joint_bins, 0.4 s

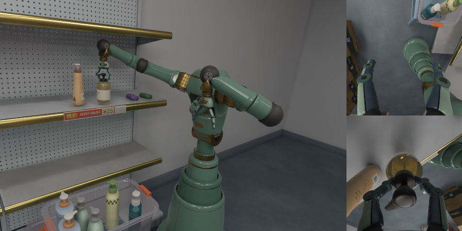R joints 122 65 -94 68 93 -113 -142, 404 -413 1096, 0 1 -100, -83 56 0, 26, tips 0 -18 96, 0 18 97. L joints 89 65 -57 120 -78 115 -33, 328 230 1049, 0 0 -100, 0 -100 0, 83, tips 0 50 96, 0 -49 97. Torso joints 345. Camera 981 765 1325, -65 -70 -30, -75 66 9

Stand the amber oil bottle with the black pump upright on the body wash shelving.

124 134 128 123 122 133 118 33 128 128 128 128 128 128 128 128 128 128 128 128 128 255 128 128 128 128 128 128 128
